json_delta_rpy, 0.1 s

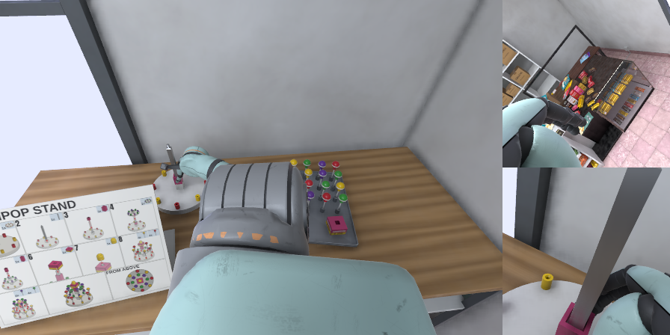R 315 -682 78, 44 8 -90, 17 -99 0, 26, tips 13 20 104, 21 58 105, 6 58 105. L 415 292 606, 0 0 -100, -100 0 0, 81, tips 13 10 103, 18 -89 104, 3 -90 105. Base. Head -85 44. Camera 0 -83 718, 6 -72 -69, -100 -9 0

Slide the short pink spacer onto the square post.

{"right": {"grip": 0.45, "thumb": {"thumb_x": 0.0, "thumb_y": -1.7, "thumb_z": 0.0}, "index": {"index_x": 0.0, "index_y": 2.3, "index_z": 0.0}, "middle": {"middle_x": 0.0, "middle_y": 1.7, "middle_z": 0.0}}}
